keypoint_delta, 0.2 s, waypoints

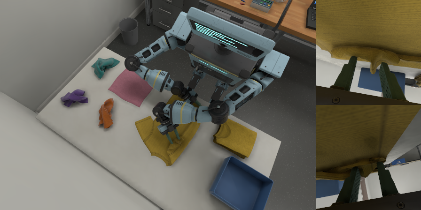R 277 1069 454, 73 50 -47, 55 0 84, 30. L 107 1057 254, 42 62 -66, 85 -1 53, 40. Base. Camera 1898, 1 91 41, 100 -1 0

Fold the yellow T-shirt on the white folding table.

R490495510500500500500500500 L493496506498500500498500500 B500500500
